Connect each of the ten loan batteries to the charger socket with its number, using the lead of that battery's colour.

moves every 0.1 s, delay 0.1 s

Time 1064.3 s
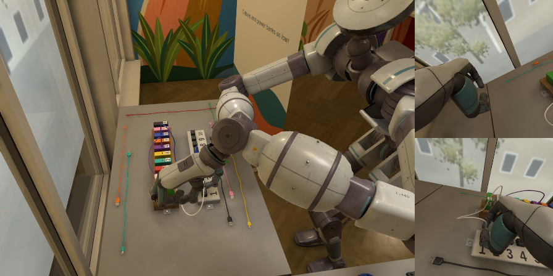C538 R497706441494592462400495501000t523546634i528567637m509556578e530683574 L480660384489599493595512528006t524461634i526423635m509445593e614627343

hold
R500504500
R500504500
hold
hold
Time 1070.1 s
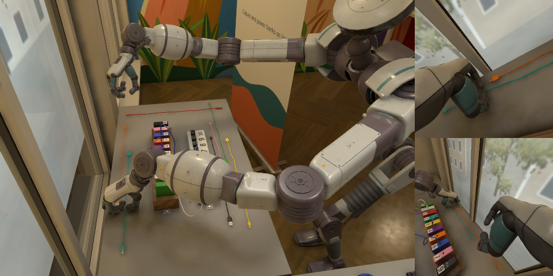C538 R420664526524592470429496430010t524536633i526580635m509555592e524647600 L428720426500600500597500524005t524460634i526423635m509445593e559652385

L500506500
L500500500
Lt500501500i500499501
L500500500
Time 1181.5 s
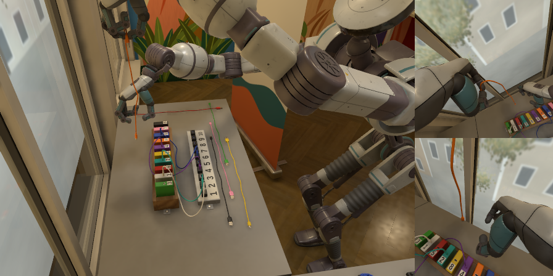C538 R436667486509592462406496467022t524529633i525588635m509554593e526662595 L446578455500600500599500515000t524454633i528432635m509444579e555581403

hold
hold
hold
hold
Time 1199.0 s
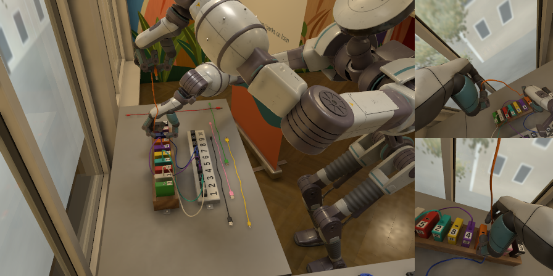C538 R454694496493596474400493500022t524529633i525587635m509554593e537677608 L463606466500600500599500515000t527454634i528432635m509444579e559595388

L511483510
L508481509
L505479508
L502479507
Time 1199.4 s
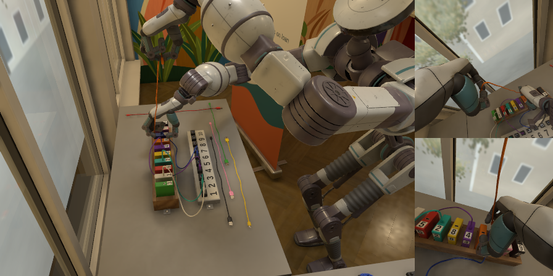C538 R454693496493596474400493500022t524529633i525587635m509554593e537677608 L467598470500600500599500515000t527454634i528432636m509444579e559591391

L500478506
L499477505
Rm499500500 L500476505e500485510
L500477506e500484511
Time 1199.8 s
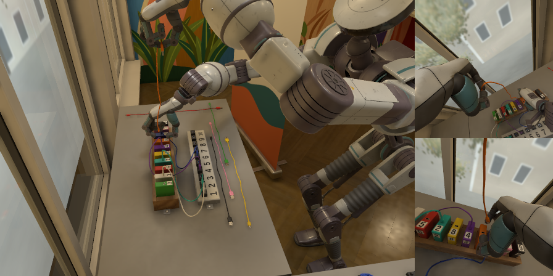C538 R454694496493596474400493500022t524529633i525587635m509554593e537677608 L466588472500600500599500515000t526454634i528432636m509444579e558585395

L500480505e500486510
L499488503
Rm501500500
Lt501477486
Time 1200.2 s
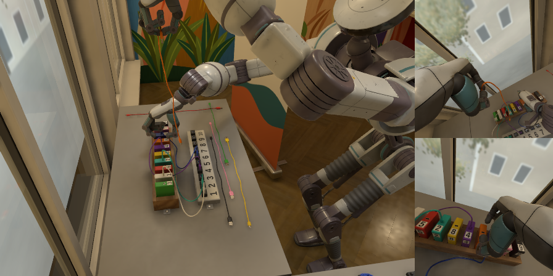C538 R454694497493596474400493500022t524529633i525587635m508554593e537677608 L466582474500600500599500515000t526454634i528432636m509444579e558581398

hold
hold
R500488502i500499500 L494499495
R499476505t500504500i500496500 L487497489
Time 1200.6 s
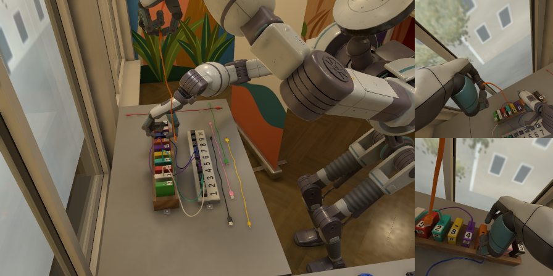C538 R454692497493596474400493500022t524529633i525587635m509554593e537676608 L465583473500600500599500515000t524454634i528432636m509444579e558581398

R498469507i501495500 L484496485
R498470507t500504500i501495500 L484497485
R493470506499497500500t500503500i501495500e494483503 L484497485
R488473506498494499500 L484496486
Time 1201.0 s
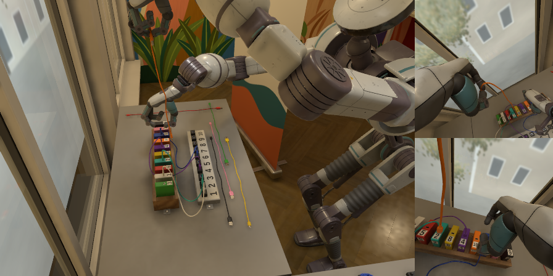C538 R453679499493596473400493499014t524533633i526581635m509554593e535670609 L459581466500600500599500515000t524454634i528432636m509444579e557582399

R483479507497492498500t500502500i500498500 L484496486
R480486505496490498500t500502500 L484497486
R478490504496490499500t500503500 L484497486
R478491503496490499500t500502499i500496499m500500499 L484496486
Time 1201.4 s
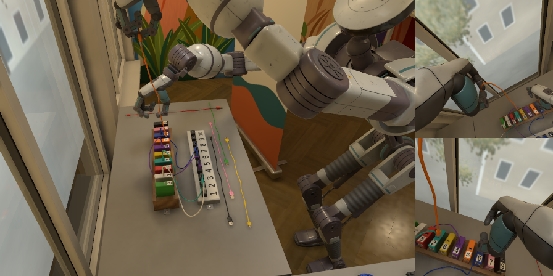C538 R445672501500595469401495486010t524536633i526579635m509554593e533666609 L452580460500600500599500515000t524454634i528432636m509444579e556582401

R478491504496490499500t500499500i499500500m499500500 L485496486
R479491502496490499500t500501500i500498500 L486497487e500496504
R482492493497491499500t500500501i500502501m500500501 L491498492
R486493483497492499500i500501500 L497499497
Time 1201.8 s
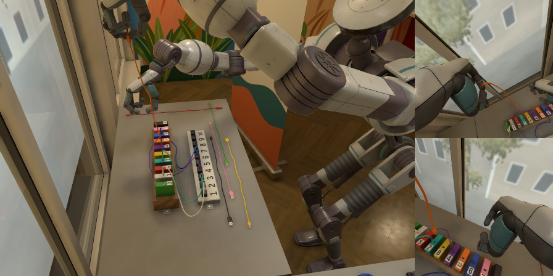C538 R436668501507593464404496472009t524537633i526578635m508554593e530664605 L446578455500600500599500515000t524454634i528432636m509444579e555580403

R494495475498495499500e491494481
R501498471
R504499471
R504501474
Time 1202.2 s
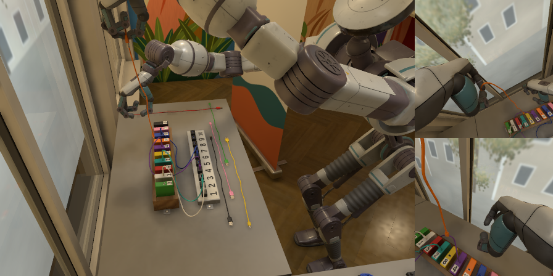C538 R436667489510592463406497467009t524537634i526579635m509554593e527662596 L446578455500600500599500515000t524454634i528432636m509444579e555580403

R502500485 L500500500
hold
hold
hold
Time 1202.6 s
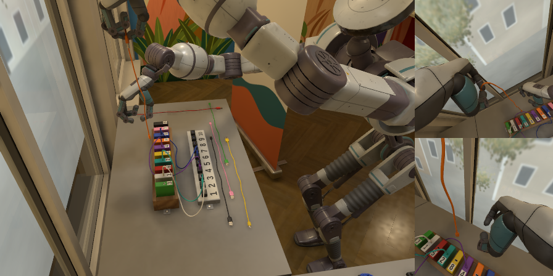C538 R436667486509592463405496468009t524537634i526579635m509554593e526662594 L446578455500600500599500515000t524454634i528432636m509444579e555580403

R501500500
hold
hold
hold
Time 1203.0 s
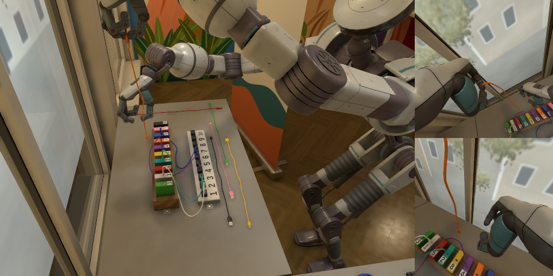C538 R436667485509592463405496468009t524537634i526579635m509554593e526662594 L446578455500600500599500515000t524454634i528432636m509444579e555580403

hold
hold
hold
hold
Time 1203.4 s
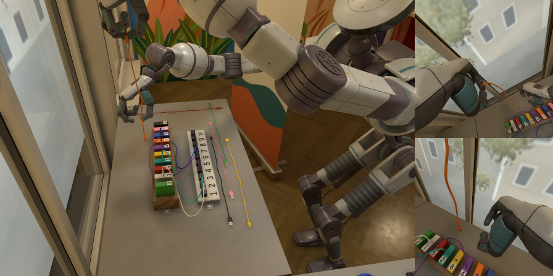C538 R436667486509592463405496468009t524537634i526579635m509554593e526662594 L446578455500600500599500515000t524454634i528432636m509444579e555580403

hold
hold
hold
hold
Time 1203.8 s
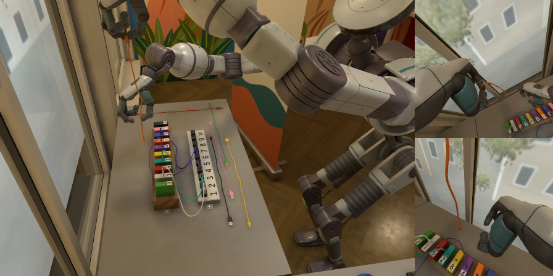C538 R436667486509592463405496468009t524537634i526579635m509554593e526662594 L446578455500600500599500515000t524454634i528432636m509444579e555580403

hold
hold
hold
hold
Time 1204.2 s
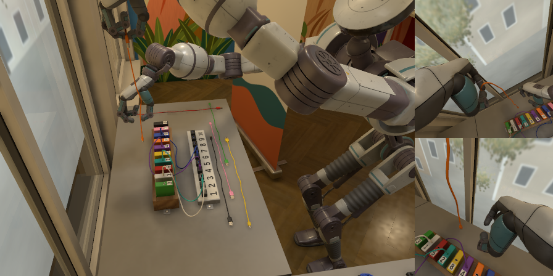C538 R436667486509592463405496468009t524537634i526579635m509554593e526662594 L446578455500600500599500515000t524454634i528432636m509444579e555580403

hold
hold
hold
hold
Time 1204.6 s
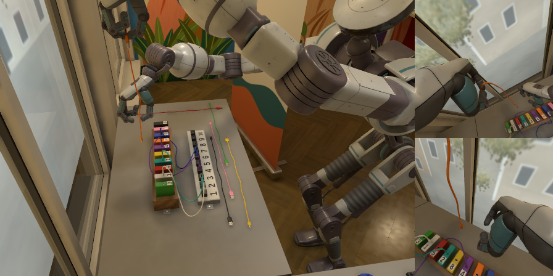C538 R436667486509592463405496468009t524537634i526579635m509554593e526662594 L446578455500600500599500515000t524454634i528432636m509444579e555580403

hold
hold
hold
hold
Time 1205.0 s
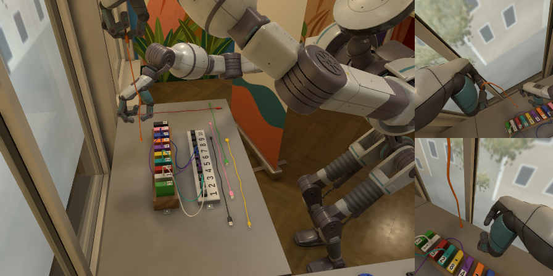C538 R436667486509592463405496468009t524537634i526579635m509554593e526662594 L446578455500600500599500515000t524454634i528432636m509444579e555580403

R499503490501497501500
R499506479502494501500
R500509469502492501500
R501509467502492502500
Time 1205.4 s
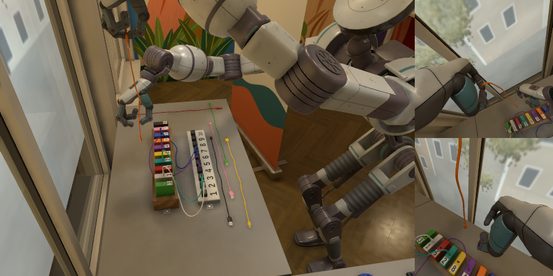C538 R436669478511593466408496461009t524537634i526579635m509554593e524662588 L446578455500600500599500515000t524454634i528432636m509444579e555580403

R505507470502494502500
R508504476501496501500e497498487
R509502483
R508501488
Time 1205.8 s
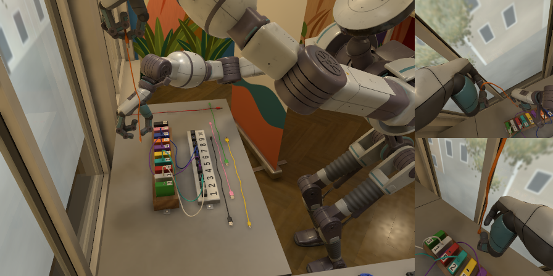C538 R439672468512594468411496454009t524537634i526579635m509554593e523662581 L446578455500600500599500515000t524454634i528432636m509444579e555580403

R505501493
hold
hold
hold
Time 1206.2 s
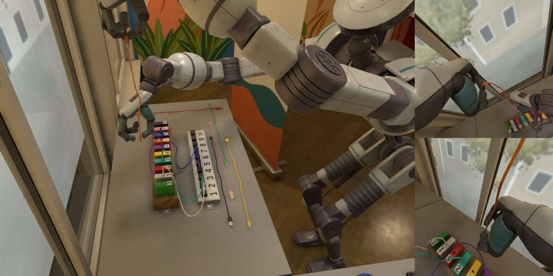C538 R440672466512594468411495455009t524537634i526579635m509554593e523662580 L446578455500600500599500515000t524454634i528432636m509444579e555580403

hold
hold
Rt500504500i500497500
Rt500505500i501495500
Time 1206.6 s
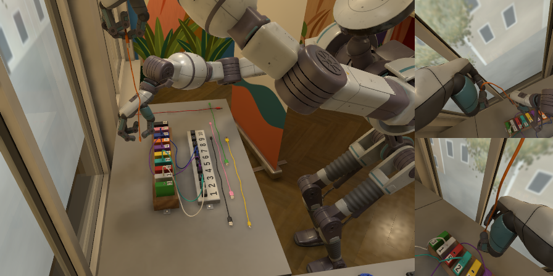C538 R440672466512594468411495455009t524537634i526578635m509554593e523662580 L446578455500600500599500515000t524454634i528432636m509444579e555580403

hold
Rt500503500i501495500
Rt500503500i500495501
Ri500495500
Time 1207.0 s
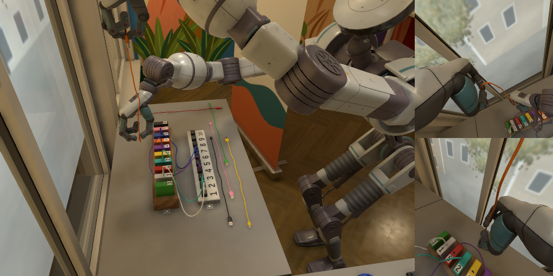C538 R440672466512594468411495455001t524542634i527572635m509554593e523662580 L446578455500600500599500515000t524454634i528432636m509444579e555580403

Rt500503500i500495500
Rt500504500i501495500
Rt500504500
Rt500500499i500499500
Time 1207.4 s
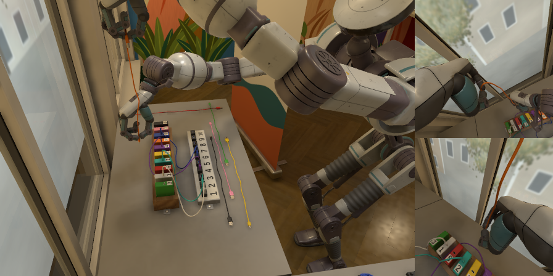C538 R440672466512594468411495455000t524545634i528567636m509554593e523662580 L446578455500600500599500515000t524454634i528432636m509444579e555580403

Rt501509495i502491495m500500498
Rt502518490i503482489m500499496
Rt504525485i505477484
Rm500500496
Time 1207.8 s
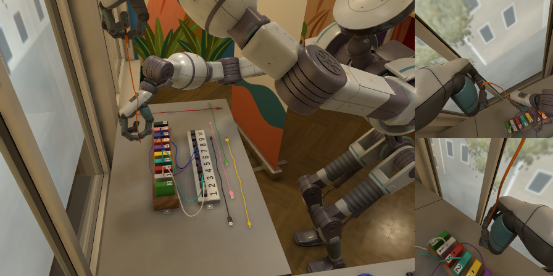C538 R440672466512594468411495455000t524546633i528566636m509554590e523662580 L446578455500600500599500515000t524454634i528432636m509444579e555580403

Rm500500496
Rm500500496
Rm500500496
Rm500500496
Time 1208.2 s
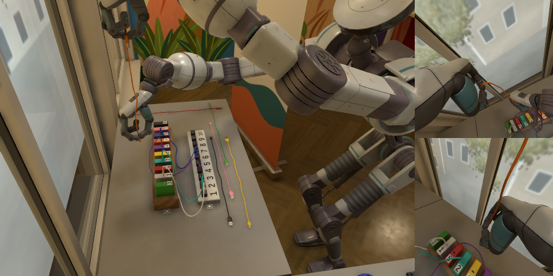C538 R440672466512594468411495455000t523546633i528566637m509554585e523662580 L446578455500600500599500515000t524454634i528432636m509444579e555580403

hold
Rt505522487i505479485
Rt503510494i502492492m500500504
Rt501496499i499507498m500500508
Rt501491500i499513499m500500506
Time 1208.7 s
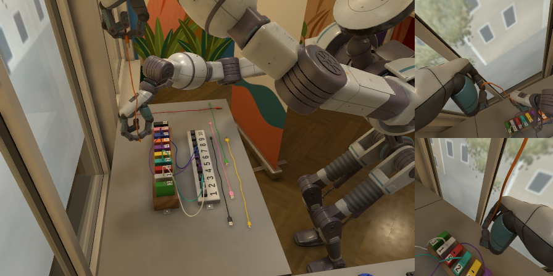C538 R440672466512594468411495455000t523547633i527567636m509554585e523662580 L446578455500600500599500515000t524454634i528432636m509444579e555580403

Rt501489502i498513500m500500503
Rt500492501m500500503
Rt500497500i500502500m500501504
hold
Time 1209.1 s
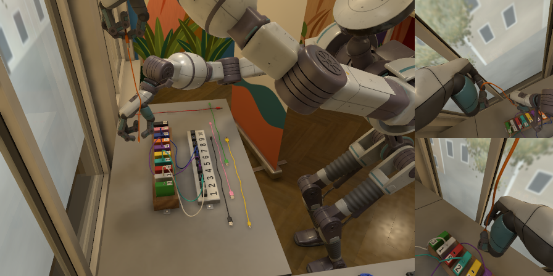C538 R440672466512594468411495455010t524537633i526580635m509554591e523662580 L446578455500600500599500515000t524454634i528432636m509444579e555580403

Rt500501500i500499500
hold
R500501500
R500504500
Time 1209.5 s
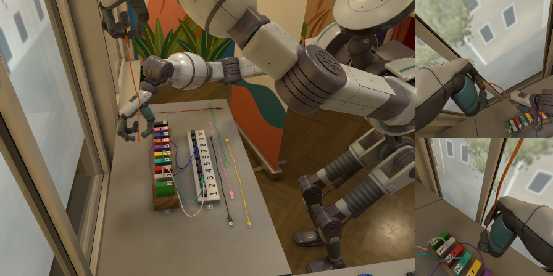C538 R440672466512594468411495455009t524537633i526580635m509555593e523662580 L446578455500600500599500515000t524454634i528432636m509444579e555580403

R500505500
hold
hold
hold
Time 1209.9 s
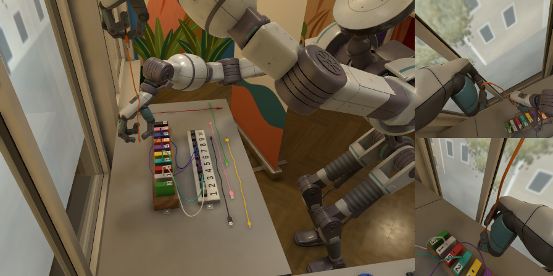C538 R440673466512594468411496455009t524537633i526580635m509555593e523663580 L446578455500600500599500515000t524454634i528432636m509444579e555580403

hold
Rt500502500i500497500
Rt500504500i500495500
Ri501495500
